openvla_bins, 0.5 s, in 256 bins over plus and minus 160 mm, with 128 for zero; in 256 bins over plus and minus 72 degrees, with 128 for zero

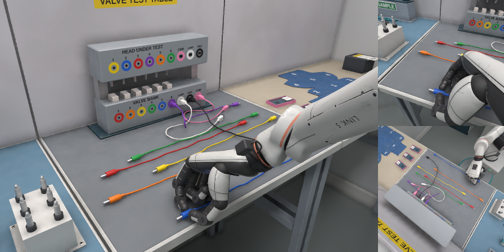R -4 194 645, -40 91 12, -61 -36 71, 0, tips 26 50 153, 26 79 155, 9 62 102, -14 57 91, -30 56 82. Base. Camera 1312, 1 -89 -45

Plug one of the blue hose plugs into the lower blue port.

128 117 123 128 128 128 0 128 125 129 128 130 130 128 128 123 128 129 122 127 130 124 128 128 128
